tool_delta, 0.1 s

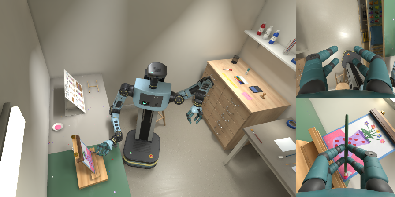R -215 1405 774, -60 -7 -79, -38 -85 37, 1, tips 19 -7 131, 19 10 131, -19 9 130, -19 -8 130. L 478 1134 945, -4 95 -31, -98 -9 -15, 36, tips 19 26 131, 19 -26 131, -19 -26 131, -19 26 131. Base. Camera 1589, 8 70 71, 99 -12 0

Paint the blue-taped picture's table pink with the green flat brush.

R504507504500500500499t500525485i499462471m499462471r499537470 L500500500500500500501t500500500i500499500m500500500r500500500
